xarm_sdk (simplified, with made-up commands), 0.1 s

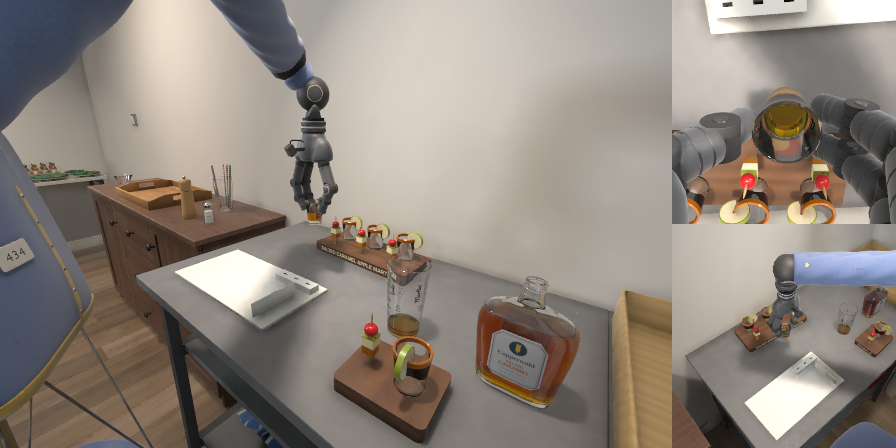R 731 52 195, 1 1 -100, -41 91 1, 35, tips 0 -29 176, 15 28 178, -15 29 178. Base. Camera 529 -701 401, 31 90 -32, 95 -32 1
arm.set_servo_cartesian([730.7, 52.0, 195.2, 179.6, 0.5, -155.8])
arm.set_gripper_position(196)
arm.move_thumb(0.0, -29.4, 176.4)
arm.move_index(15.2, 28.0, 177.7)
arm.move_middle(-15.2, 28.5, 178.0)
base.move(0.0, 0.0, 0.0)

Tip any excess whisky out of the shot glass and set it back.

arm.set_servo_cartesian([751.9, 2.6, 215.9, 179.9, 0.2, -156.1])
arm.set_gripper_position(113)
arm.move_thumb(0.0, -20.6, 174.1)
arm.move_index(15.2, 21.4, 175.8)
arm.move_middle(-15.2, 20.6, 176.0)
